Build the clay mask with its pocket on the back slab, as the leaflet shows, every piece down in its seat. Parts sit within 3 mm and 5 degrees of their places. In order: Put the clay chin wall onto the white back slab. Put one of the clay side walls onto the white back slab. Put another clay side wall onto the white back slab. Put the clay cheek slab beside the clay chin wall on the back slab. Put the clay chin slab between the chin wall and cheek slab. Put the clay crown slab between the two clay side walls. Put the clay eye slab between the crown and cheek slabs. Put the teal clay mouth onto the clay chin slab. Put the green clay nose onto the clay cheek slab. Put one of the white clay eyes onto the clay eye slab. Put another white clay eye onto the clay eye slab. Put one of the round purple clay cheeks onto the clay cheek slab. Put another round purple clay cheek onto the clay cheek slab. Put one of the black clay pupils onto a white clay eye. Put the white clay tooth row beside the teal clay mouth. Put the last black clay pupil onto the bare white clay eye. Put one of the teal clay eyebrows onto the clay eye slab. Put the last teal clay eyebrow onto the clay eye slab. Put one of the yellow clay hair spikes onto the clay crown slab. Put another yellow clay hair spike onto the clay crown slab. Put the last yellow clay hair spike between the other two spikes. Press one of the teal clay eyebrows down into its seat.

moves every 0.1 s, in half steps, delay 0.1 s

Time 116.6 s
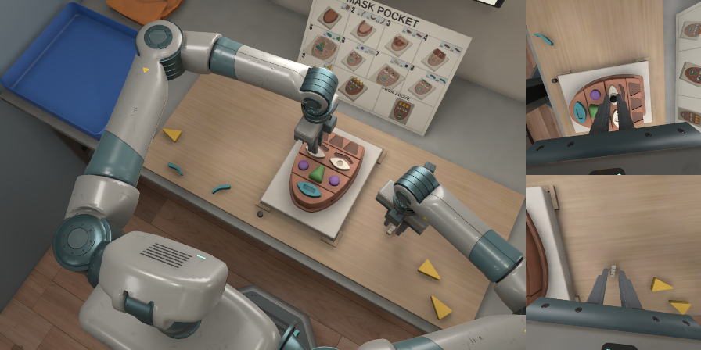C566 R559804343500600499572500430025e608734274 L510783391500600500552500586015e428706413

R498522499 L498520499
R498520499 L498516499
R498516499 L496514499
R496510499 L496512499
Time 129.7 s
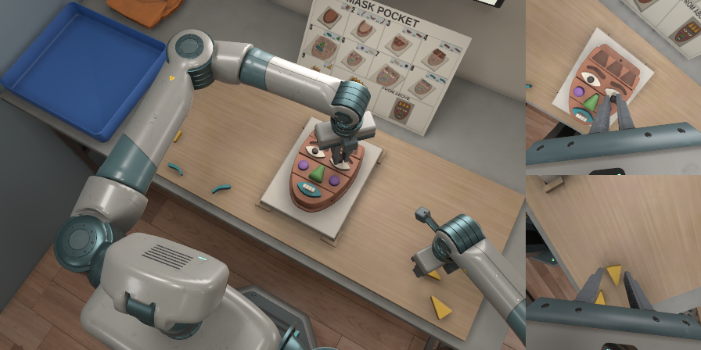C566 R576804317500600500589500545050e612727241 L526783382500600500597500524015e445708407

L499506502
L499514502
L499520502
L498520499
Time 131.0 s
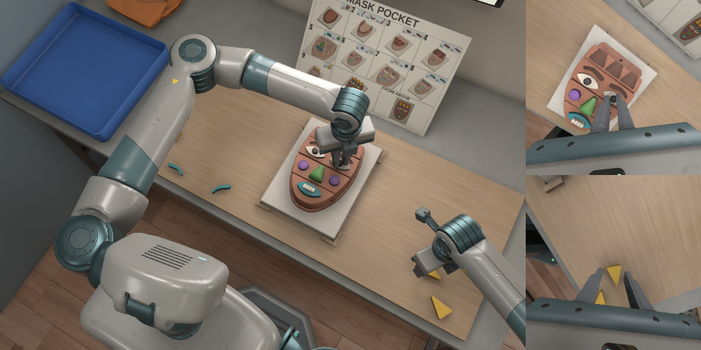C566 R577804317500600500589500545050e612727241 L526788382500600500597500524015e445712407

hold
hold
L496492499
L496482499
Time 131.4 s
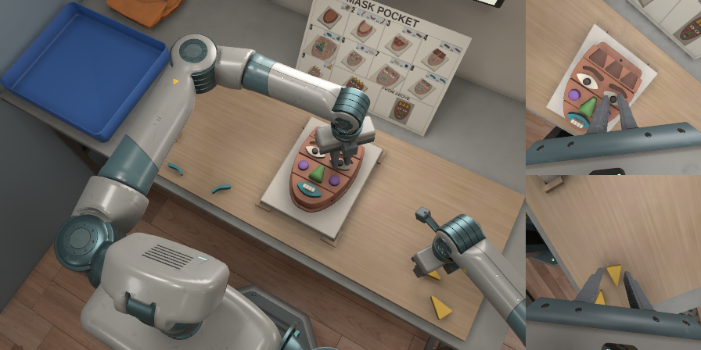C566 R577804317500600500589500545050e612727241 L526789382499600500597501524021e445712407

L486466497
L469446498
L434442494501498498500e447462520
L391452490e407464531
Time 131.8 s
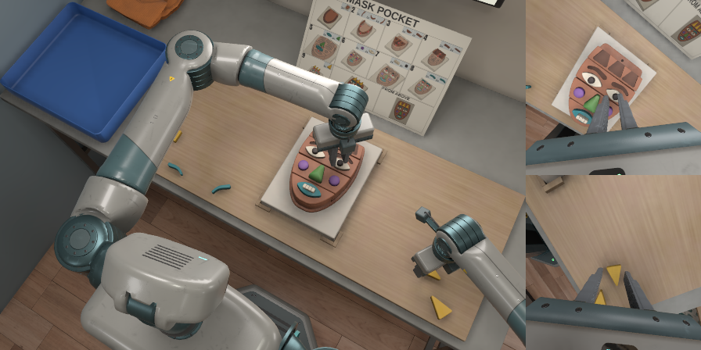C566 R577804317500600500589500545050e612727241 L524783382500600500597500524021e444709408

L355470486500498500500
L332488484
L328504485497496501512
L328520483
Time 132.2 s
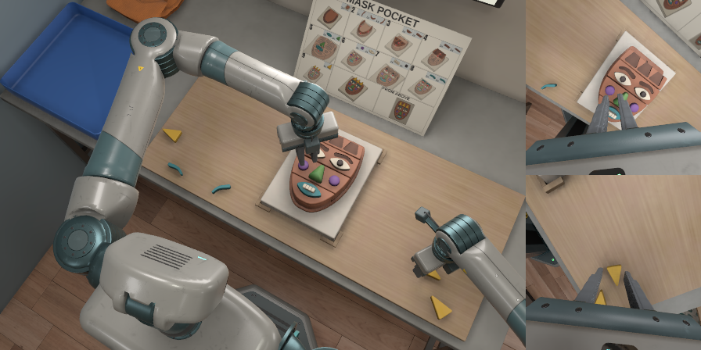C566 R576804317500600500589500545050e612727241 L501779380501600501597499525023e426704413

L333540482497496501512
R498498499 L336560484e356534505
L343574484499498502512e361546498
Re501498504 L345582484499498502500e360550488
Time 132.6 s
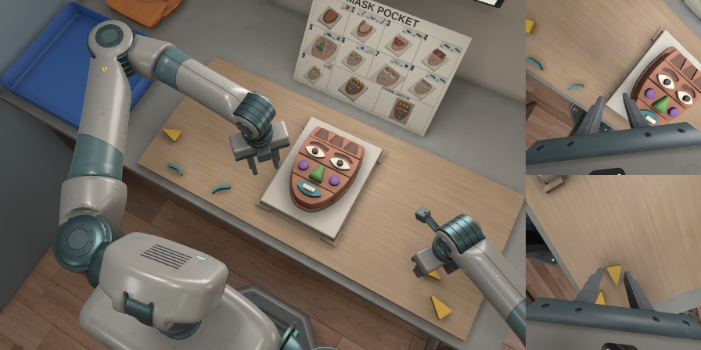C566 R576804317500600500589500545050e612727241 L475785378501600500596499527056e402708416

L355582484499498502511
L369576486499496502500
L398564488
L429548490
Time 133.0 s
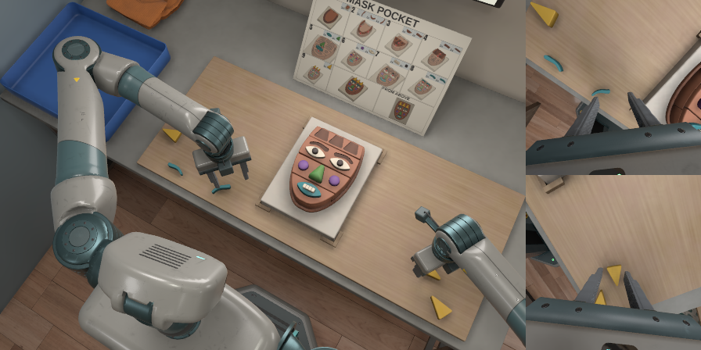C566 R576804317500600500589500545050e612727241 L452798376501600500596499528068e379716413

L460532494
hold
hold
hold
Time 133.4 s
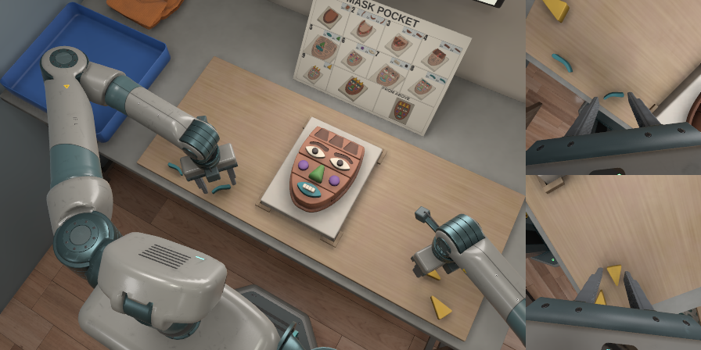C566 R576804317500600500589500545050e612727241 L445804375500600500596500529068e370721411

hold
L501510498
R498498499 L500522500
L500530500
L500528500
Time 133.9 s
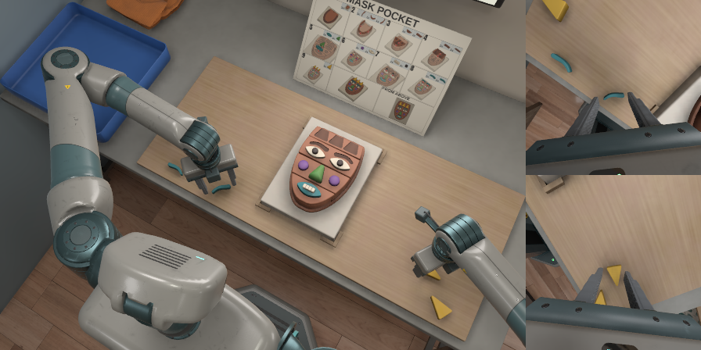C566 R576804317500600500589500545050e612727241 L445805375500600500596500529068e370722411

L500520500
hold
L498504499
L499500497500500500481
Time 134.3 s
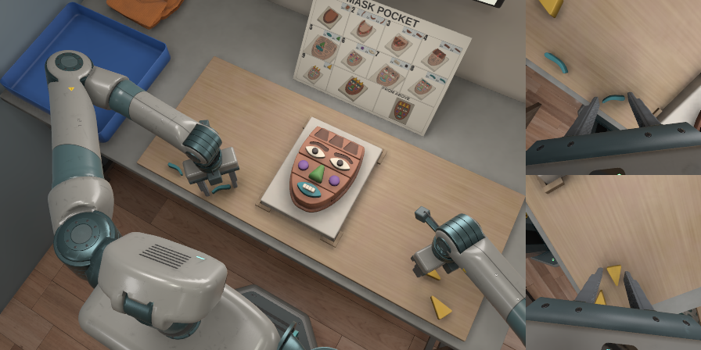C566 R576804317500600500589500545050e612727241 L446809375500600500596500529068e371724411

hold
hold
hold
L498498499500500500495
L498488499
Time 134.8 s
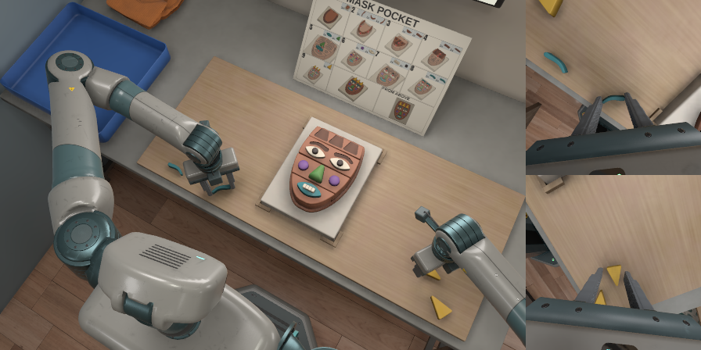C566 R576804317500600500589500545050e612727241 L446809375500600500596500529053e371724411

L504474501500502500500
L525450509500510500500
L552432516500520500500
L588420526500532500500
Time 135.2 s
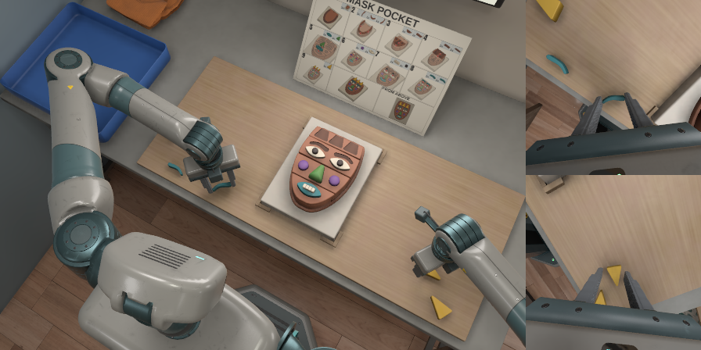C566 R576804317500600500589500545050e612727241 L447805376500600500596500526053e371722411

L617416534500540500500
Re499504502 L634416540500548500500e624436522
L642416543500550500500
L644418543501552498500
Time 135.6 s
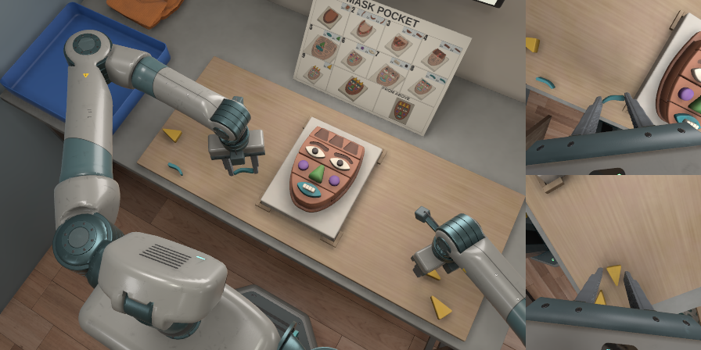C566 R576804317500600500589500545050e612727241 L466792382499600500600501504053e387713415

L646422544501552498500
L649440545501552498500
L651460546501554498500
L646492544501552498500
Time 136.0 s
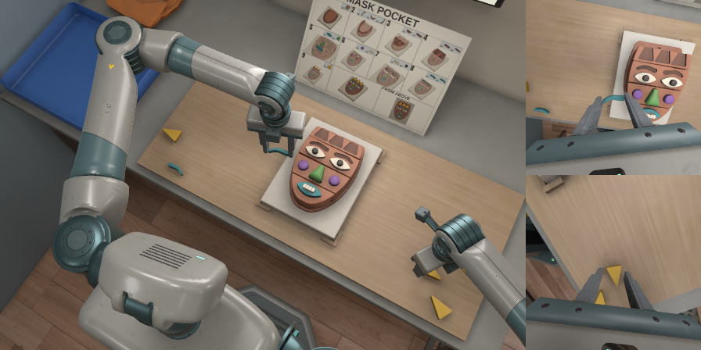C566 R576804317500600500589500545050e612727241 L490780389499600499597501474053e408705416

L632518541501548496500e617518481
L595534531503534497500e586520483
L560536521503522497500e553522489
L526524511
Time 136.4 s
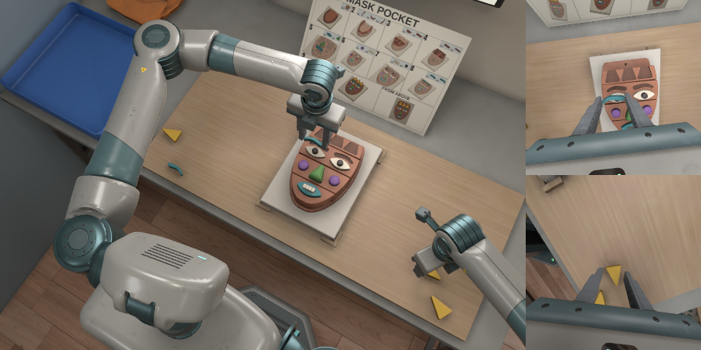C566 R577804317500600500589500545050e612727241 L511782395499600499587501451053e427706413

L509512505
L500504500501502498500
hold
hold
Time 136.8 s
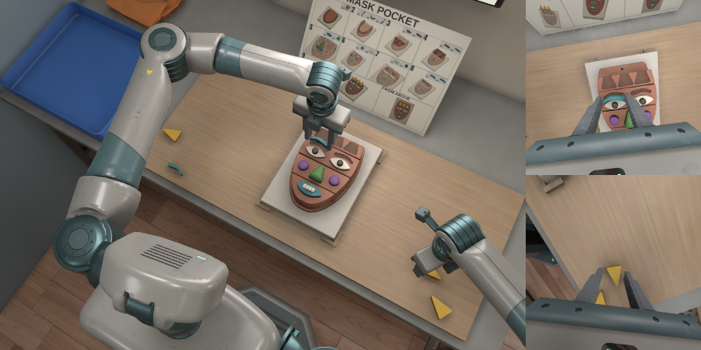C566 R576804317500600500589500545050e612727241 L513785396500600500586500448053e430708412

hold
L498506499
L498514499
L498520499
L498520499
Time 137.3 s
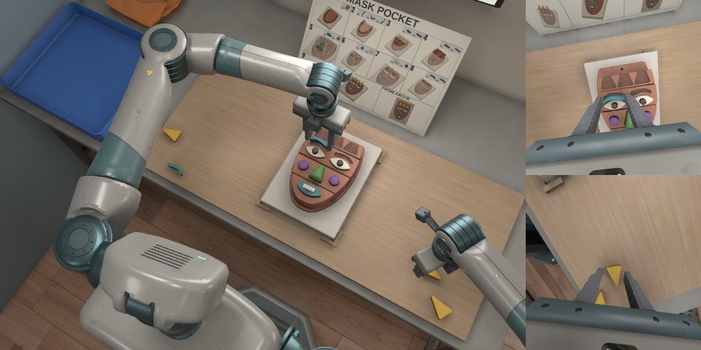C566 R576804317500600500589500545050e612727241 L513786396500600500586500448053e430709412

L498518499
L496514499
L496512499
L496510499
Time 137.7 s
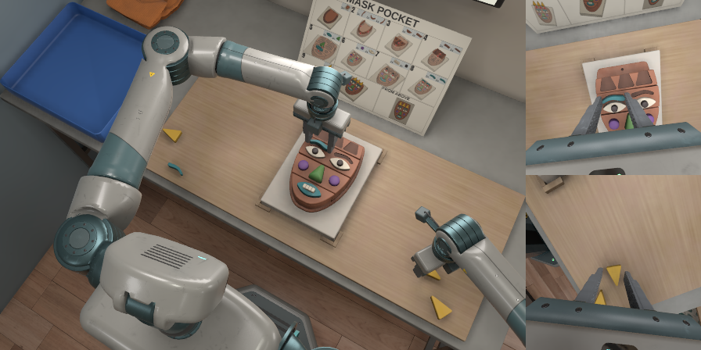C566 R577804317500600500589500545050e612727241 L513789396500600500586500448053e430711412

hold
hold
hold
L496500499500498500510
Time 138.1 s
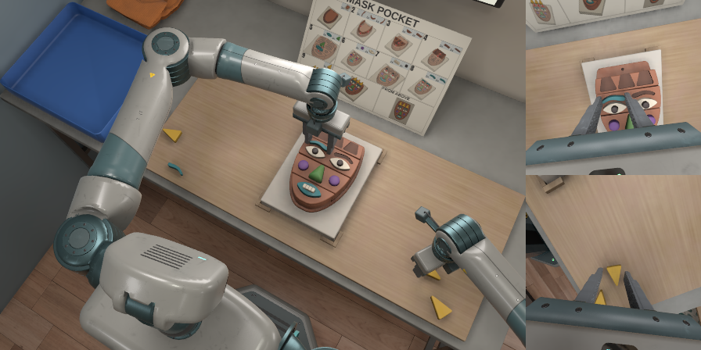C566 R576804317500600500589500545050e612727241 L513790396500600500586500448053e430712412

L496500499500498500505
L498498499
L498496499500500500500
L498490499
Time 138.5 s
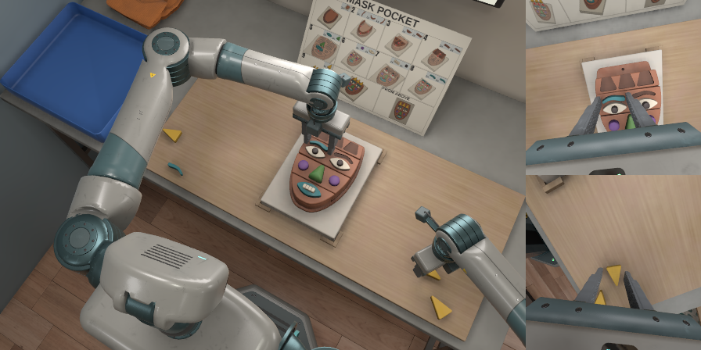C566 R577804317500600500589500545050e612727241 L513791396500600500586500449058e430712412

L496482499
L484462499
L461440497500502500500
L424434495
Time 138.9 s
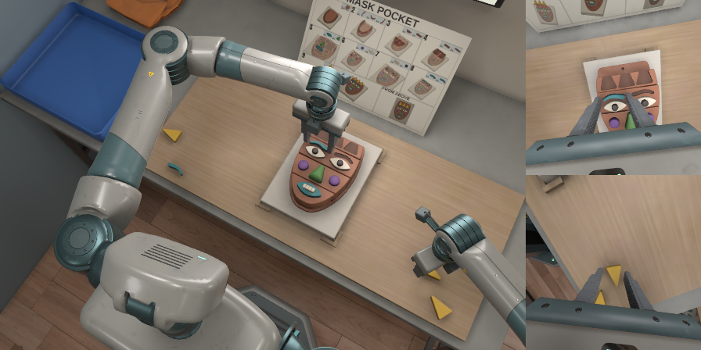C566 R577804317500600500589500545050e612727241 L512787396500600500586500449058e430711412

L382448493500504500500e397466517
L351476491500504500503e363480518
L334504491500506500500e347498513
L330526490e344518505
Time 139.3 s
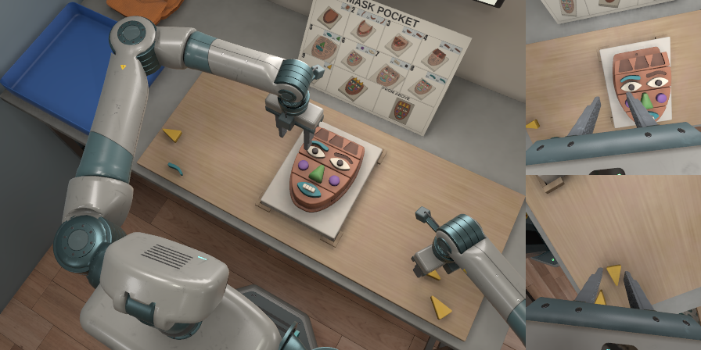C566 R576804317500600500589500545050e612727241 L494780395500600501585500447061e415705415

L332538491497506501500e345526495
L332546491497506501504e340528485
L332548491
L330548490499504502503
